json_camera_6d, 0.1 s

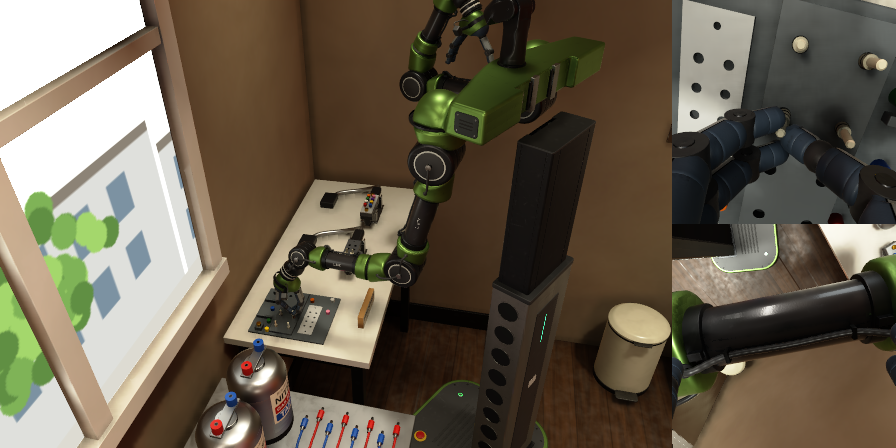R 404 -481 1746, 5 82 57, -71 -37 60, 126, tips 0 -75 146, 12 74 147, -12 74 147. L -148 289 1970, 11 85 52, -98 2 18, 0, tips 0 7 144, 12 -8 146, -12 -3 145. Base. Camera 2261, -5 -82 -58
{"right": {"position": [0.404, -0.481, 1.746], "rotation": [-0.705, 0.439, -0.558, -0.707, -0.375, 0.599], "gripper": 0.126, "thumb": [0.000, -0.075, 0.146], "index": [0.012, 0.074, 0.147], "middle": [-0.012, 0.074, 0.147]}, "left": {"position": [-0.148, 0.289, 1.970], "rotation": [-0.143, 0.528, -0.837, -0.983, 0.020, 0.180], "gripper": 0.000, "thumb": [0.000, 0.007, 0.144], "index": [0.012, -0.008, 0.146], "middle": [-0.012, -0.003, 0.145]}, "base": [0.000, 0.000, 0.000]}

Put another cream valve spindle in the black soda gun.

{"right": {"position": [0.404, -0.481, 1.746], "rotation": [-0.705, 0.438, -0.558, -0.707, -0.376, 0.599], "gripper": 0.126, "thumb": [0.000, -0.075, 0.146], "index": [0.012, 0.074, 0.147], "middle": [-0.012, 0.074, 0.147]}, "left": {"position": [-0.141, 0.263, 1.966], "rotation": [-0.143, 0.529, -0.837, -0.983, 0.020, 0.180], "gripper": 0.000, "thumb": [0.000, 0.003, 0.143], "index": [0.012, -0.002, 0.144], "middle": [-0.012, -0.002, 0.144]}, "base": [0.000, 0.000, -0.001]}
